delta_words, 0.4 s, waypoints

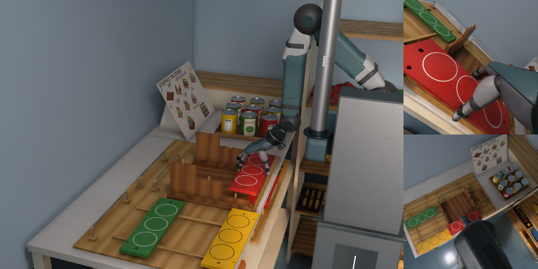R 202 860 1595, -1 100 -3, -94 0 34, 93, tips 15 -7 124, 21 101 125, 4 101 125. Base. Camera 969, 0 41 91, 100 -1 0

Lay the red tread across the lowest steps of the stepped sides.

R left 19 down 5 away 20 tipaway 1 tipright 1 close 14t501527503i500482503m500490500 B500500500
